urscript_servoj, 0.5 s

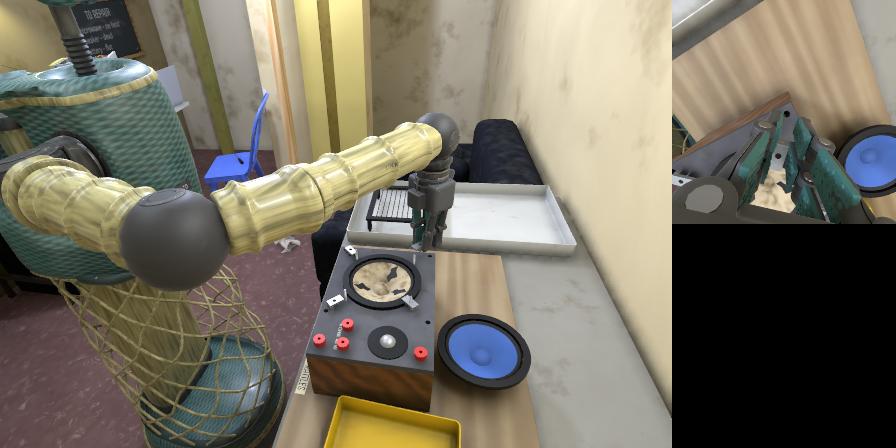R joints 98 23 83 88 -82 -86 13, 803 17 1054, 0 0 -100, 77 -64 0, 15. Torso joints 700. Base. Camera 854 -664 1551, -30 78 -56, 95 31 -8
servoj([1.7131, 0.4093, 1.4406, 1.5305, -1.4340, -1.5065, 0.2324])
rq_move(220)
set_torso([0.700])
set_base([0.000, 0.000, 0.0000])

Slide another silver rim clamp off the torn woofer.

servoj([1.6822, 0.3868, 1.4166, 1.5038, -1.4583, -1.4694, 0.2276])
rq_move(255)
set_base([0.000, 0.000, 0.0001])
